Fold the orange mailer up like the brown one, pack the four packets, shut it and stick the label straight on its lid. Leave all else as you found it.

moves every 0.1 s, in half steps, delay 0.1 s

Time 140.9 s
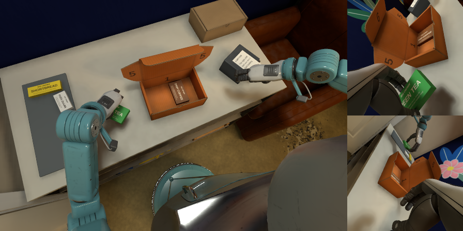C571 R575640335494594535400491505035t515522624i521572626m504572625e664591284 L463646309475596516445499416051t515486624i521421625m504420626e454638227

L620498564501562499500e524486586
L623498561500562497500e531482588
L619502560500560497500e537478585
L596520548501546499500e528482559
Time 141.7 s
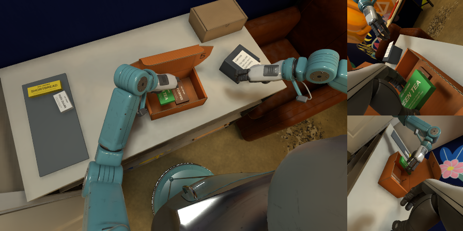C571 R575640335494594535401491505035t515522624i521572626m504572625e664591284 L501653329490596527406499467051t515486624i521421625m504420626e461633249

L500568500
L500554500
L500538500
L500520500
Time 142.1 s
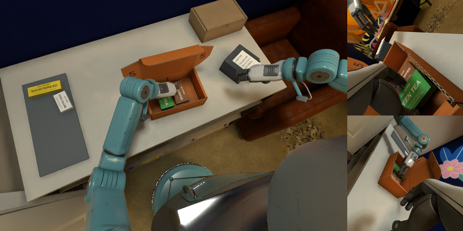C571 R575640335494594535401491505035t515522624i521572626m504572625e664591284 L502668330490596528406500467051t515486624i521421625m504420626e462636245

hold
hold
hold
L500500500500500500500
hold
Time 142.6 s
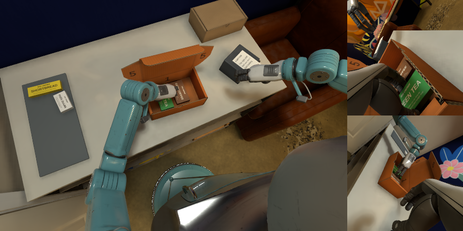C571 R575640335494594535401491505035t515522624i521572626m504572625e664591284 L502670330491595529406501467051t515487624i521421625m504421626e463636245

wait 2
Lt501489499i500506500m501504499
Lt500496500i500503500m500502500
Lt500501500i500499500m500499500
Lt500501500
